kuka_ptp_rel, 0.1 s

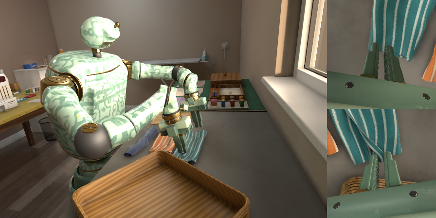R joints 85 37 -73 111 103 -114 21, 531 -136 52, 22 4 -98, 97 -6 22, 11. L joints 94 30 -83 104 103 -105 11, 550 96 53, 21 -6 -98, -97 7 -22, 10. Torso joints 199. Base. Camera 718 -804 454, -33 89 -33, 94 32 -8

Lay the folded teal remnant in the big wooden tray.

R: PTP_REL {A1 0.35, A2 -0.34, A3 -0.02, A4 -0.93, A5 0.90, A6 -0.27, A7 -0.34}
R: GRIP(15.8)
L: PTP_REL {A1 0.06, A2 -0.19, A3 0.18, A4 -0.85, A5 0.80, A6 -0.07, A7 -0.64}
